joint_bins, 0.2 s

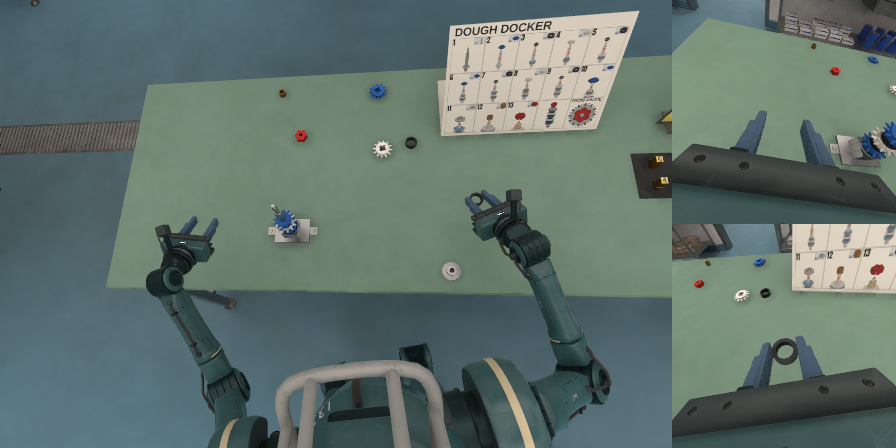R joints -7 41 14 121 -136 60 2, 485 -369 113, 81 13 -58, 15 -99 0, 33. L joints 24 18 11 97 39 -73 153, 608 317 128, 79 -28 -55, -35 -94 -2, 48. Torso joints 397. Base. Camera 184 -68 1074, 33 5 -94, -23 -97 -13

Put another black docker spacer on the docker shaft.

147 126 106 137 123 139 136 1 128 128 128 128 128 128 128 112 128 128 128 128
